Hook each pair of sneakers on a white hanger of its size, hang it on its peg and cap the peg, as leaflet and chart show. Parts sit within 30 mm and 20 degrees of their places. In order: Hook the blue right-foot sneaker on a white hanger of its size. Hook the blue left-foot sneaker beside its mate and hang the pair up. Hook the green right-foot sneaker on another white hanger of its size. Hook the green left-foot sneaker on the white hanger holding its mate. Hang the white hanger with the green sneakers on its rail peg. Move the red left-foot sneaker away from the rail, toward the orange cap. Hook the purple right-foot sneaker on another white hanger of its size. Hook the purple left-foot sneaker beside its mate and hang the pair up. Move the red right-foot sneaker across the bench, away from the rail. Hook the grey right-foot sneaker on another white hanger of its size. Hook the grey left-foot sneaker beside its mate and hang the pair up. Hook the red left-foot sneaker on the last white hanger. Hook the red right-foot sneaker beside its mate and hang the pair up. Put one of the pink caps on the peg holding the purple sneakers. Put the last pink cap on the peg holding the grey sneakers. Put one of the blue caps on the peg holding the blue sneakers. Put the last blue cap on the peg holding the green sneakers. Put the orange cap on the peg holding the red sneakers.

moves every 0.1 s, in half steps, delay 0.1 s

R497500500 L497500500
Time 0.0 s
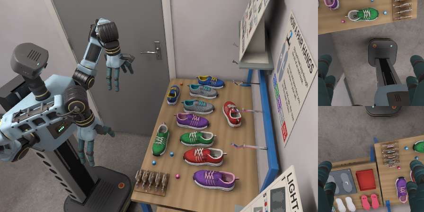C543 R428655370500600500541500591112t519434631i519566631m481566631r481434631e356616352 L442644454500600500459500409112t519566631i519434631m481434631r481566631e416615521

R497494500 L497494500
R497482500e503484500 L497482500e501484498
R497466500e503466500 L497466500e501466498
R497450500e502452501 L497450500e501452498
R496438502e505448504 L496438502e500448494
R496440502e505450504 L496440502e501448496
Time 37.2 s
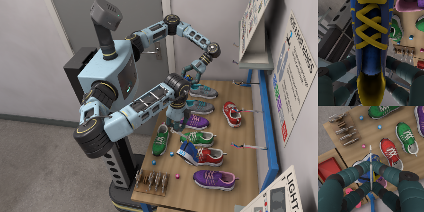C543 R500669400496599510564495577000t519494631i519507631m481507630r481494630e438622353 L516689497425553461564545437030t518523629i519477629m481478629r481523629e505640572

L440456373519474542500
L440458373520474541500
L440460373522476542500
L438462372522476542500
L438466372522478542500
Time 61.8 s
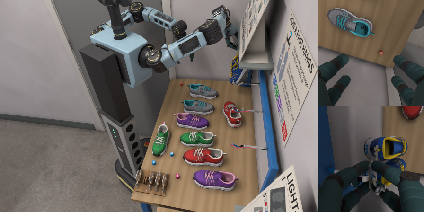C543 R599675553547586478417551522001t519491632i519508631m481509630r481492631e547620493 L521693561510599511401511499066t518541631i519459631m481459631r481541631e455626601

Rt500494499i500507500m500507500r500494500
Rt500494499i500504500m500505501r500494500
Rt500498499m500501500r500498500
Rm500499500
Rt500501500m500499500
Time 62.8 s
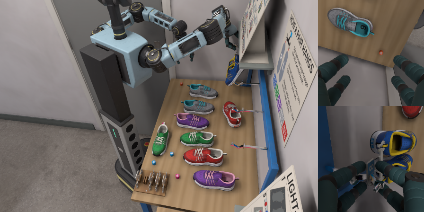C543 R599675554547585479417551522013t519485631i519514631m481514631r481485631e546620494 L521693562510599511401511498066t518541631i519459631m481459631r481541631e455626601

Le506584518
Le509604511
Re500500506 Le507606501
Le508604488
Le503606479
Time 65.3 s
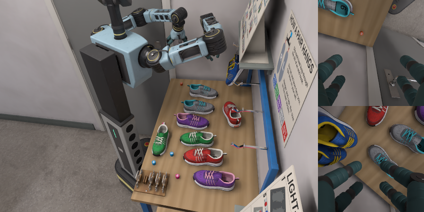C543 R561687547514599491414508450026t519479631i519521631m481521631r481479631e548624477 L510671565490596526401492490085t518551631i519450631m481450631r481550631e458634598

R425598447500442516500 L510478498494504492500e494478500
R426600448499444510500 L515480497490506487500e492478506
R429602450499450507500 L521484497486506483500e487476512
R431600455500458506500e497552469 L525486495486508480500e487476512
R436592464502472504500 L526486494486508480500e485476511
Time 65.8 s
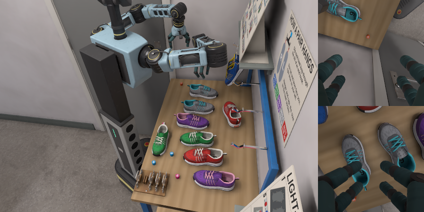C543 R544710535508599495443500418026t519479631i519521631m481521631r481479631e548633466 L514667564498598520400499494085t518551631i519450631m481450631r481550631e456628599

R441582471500484503500 L528486492487508481500
R448566484e505534512 L523486491489506485500
R454552495500498500500 L516486490492504491500
R465534504 L508488494
R476520506 L502490494
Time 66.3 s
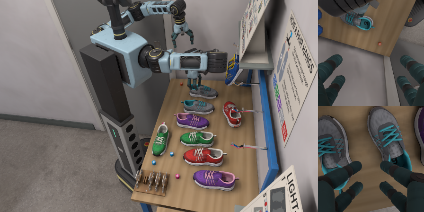C543 R533727531508600495451500413026t519479631i519521631m481521631r481479631e549642466 L521664562510599511401510498085t518551631i519450631m481450631r481550631e454624600

R486508504
L497496497
hold
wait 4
R498498499
hold
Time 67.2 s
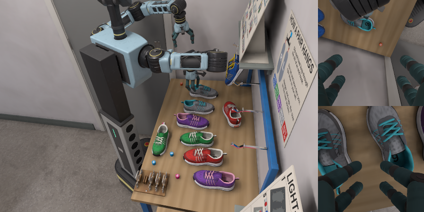C543 R531728532508600496451500413026t519479631i519521631m481521631r481479631e550643468 L521663561510599511401510498085t518551631i519450631m481450631r481550631e455624599

hold
hold
B500500498
B499499493
B498499486
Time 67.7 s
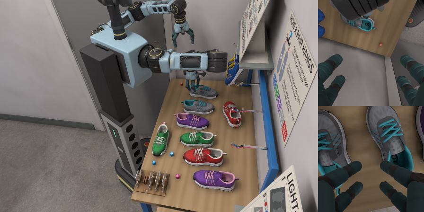C543 R531728531508600496451500413026t519479631i519521631m481521631r481479631e549643467 L521663561510599511401510499085t518551631i519450631m481450631r481550631e455624599

B498498478
B497497470
B496496463
B496496456
B495495450
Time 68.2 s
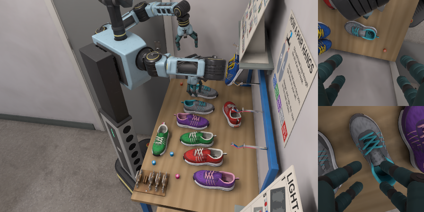C543 R532728518507600495442500419026t519479631i519521631m481521631r481479631e544643454 L526663548511599510401510510085t518551631i519450631m481450631r481550631e463624594

B494495444
B493495439
R497498500 B493494434
B493493430
B492493426
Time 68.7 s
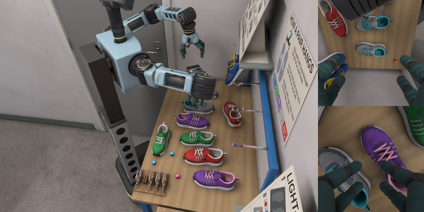C543 R530728489506600493425500434026t519479631i519521631m481521631r481479631e528643426 L531663520513599507406510532085t518551631i519450631m481450631r481550631e479624580

B492493422
B492493420
B491493419
B491493418
B491492418
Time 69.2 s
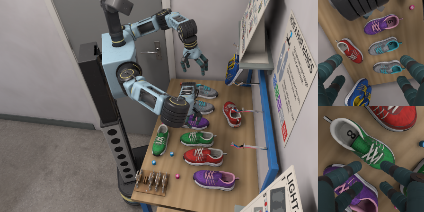C543 R518728453503600492408500460026t519479631i519521631m481521631r481479631e497643394 L528663483515599503420510559085t518551631i519450631m481450631r481550631e496624556

B491492419
B492493420
B492493422
B492493424
B492494428
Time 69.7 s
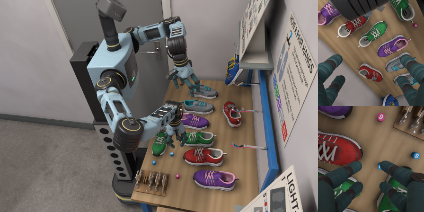C543 R495728423501600491401500490026t519479631i519521631m481521631r481479631e457643372 L513663448515599498442510581085t518551631i519450631m481450631r481550631e506624527

B493494432
B493494437
B494494442
B495495448
B495496454
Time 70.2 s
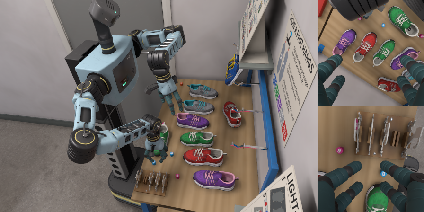C543 R470728404499600491401500514026t519479631i519521631m481521631r481479631e420643365 L494663424514599495463510592085t518551631i519450631m481450631r481550631e506624502

B496497460
B497497467
B497497475
B498498483
B499499490
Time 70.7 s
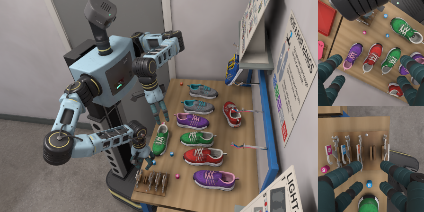C543 R455728397498600492404500527026t519479631i519521631m481521631r481479631e399643364 L482663414513599493475510596085t518551631i519450631m481450631r481550631e504624488

hold
hold
R502498501500498500500 L506506508497494500500
R502498501 L511514512497486500500
R506498500500498500500 L523524519494474500500
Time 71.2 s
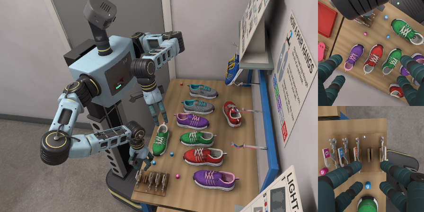C543 R454728397497600492404500528026t519479631i519521631m481521631r481479631e396643365 L481664414513599492475511596085t518551631i519450631m481450631r481550631e504624487

R509496502 L533534526490462502500
R512496502 L542542533486448501500
R514496502 L543546536482438503500
R513498500 L541546535480430504500
R510498501 L535544533480428504500
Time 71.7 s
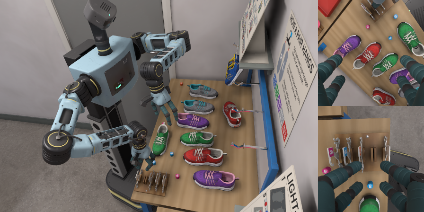C543 R457728396497600492404500527026t519479631i519521631m481521631r481479631e398643365 L490673419516598488442519579085t518551631i519450631m481450631r481550631e512628494

R508498499 L531540529479428506500
R507498498 L528536526479428506500
R506498500501500498500 L525532524478426507500
R507498501 L522530524478426510500
R507496501 L520528522477428512500
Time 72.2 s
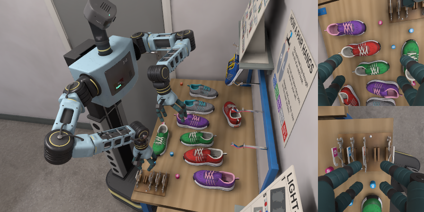C543 R459728396498600492404500527026t519479631i519521631m481521631r481479631e399643365 L497681424520596481408525531085t518551631i519450631m481450631r481550631e518632503

R507496501502500501500 L520528522477428512500
R506496500 L520526522477428512500
R506498500 L517526520477428512500
R506498500 L516526519478428513500
R506498500 L516524519477428515500
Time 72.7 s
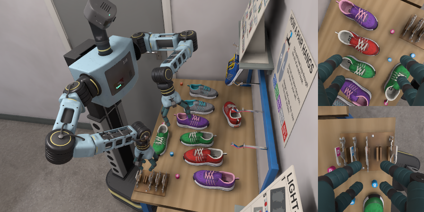C543 R460727395497600493404499527026t519479631i519521631m481521631r481479631e400643365 L501688428523594476405516473085t518551631i519450631m481450631r481550631e522637510

R506498500 L516524519476428516500
L516522519476428516500
R504498501500498500500 L516524519477428517500
R504498498 L514522517477428517500
R504498498 L514522517476430519500
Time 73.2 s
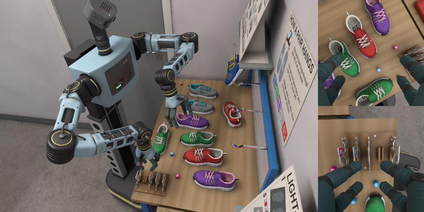C543 R462727395497600493404499526026t519479631i519521631m481521631r481479631e401643365 L505693432525593472434495425085t518551631i519450631m481450631r481550631e524642516

R504498498 L514522517476430519500
R506496500 L514522517478430520500
R506496500 L514522517479430522500
R504496498 L514522517479430522500
R504498498 L515522516479428522500
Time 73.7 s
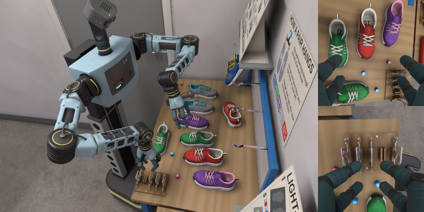C543 R463727394497600493403499526026t519479631i519521631m481521631r481479631e402642365 L509698435526592470486473405085t518551631i519450631m481450631r481550631e525649521

R504498498 L514522517481428523500
R504498498 L513522516479430524500
R504498498 L513522516482430524500
R504498498 L515522516482430524500
R506498500 L515522516484430525500
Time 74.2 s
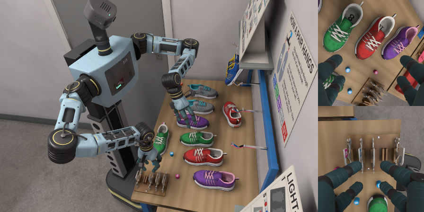C543 R464727393497600493404499526026t519479631i519521631m481521631r481479631e402642365 L512704438526592471543462418085t518551631i519450631m481450631r481550631e525656525

R504498498 L515522516484430525500
R504498498 L515522516486428525500
R504498498 L515524516486428525500
R504498498 L515524516488428524500
R504498498 L515524516489428525500
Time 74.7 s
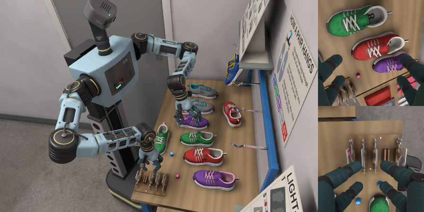C543 R466726392497600493403499526026t519479631i519521631m481521631r481479631e403642365 L516709441522594474586468460085t518551631i519450631m481450631r481550631e524663529

R504498498 L518524516492428525500
R504498498 L518524516493428523500e495516506
R504498498 L518524516495428522500
R504498498498502499500 L518524516496428523500
R504500498 L517526514497426521500
